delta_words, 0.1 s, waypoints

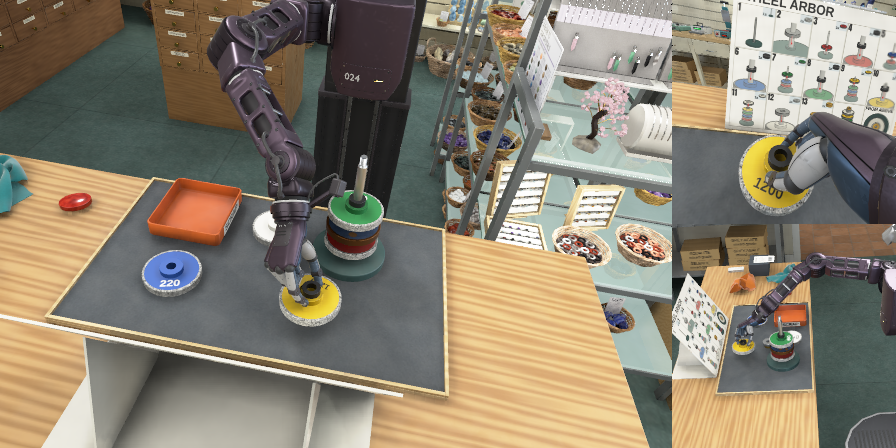R 16 582 496, 46 86 -23, -46 1 -89, 20, tips 13 17 104, 13 61 105, 5 38 53, -8 36 47, -18 35 43. Base. Camera 661, 6 66 75, 100 -10 0

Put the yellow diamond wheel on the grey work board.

R left 1 down 24 near 1 tipnear 1 close 15t503520495i502481495m500500500r500500500l500499501 B500500500
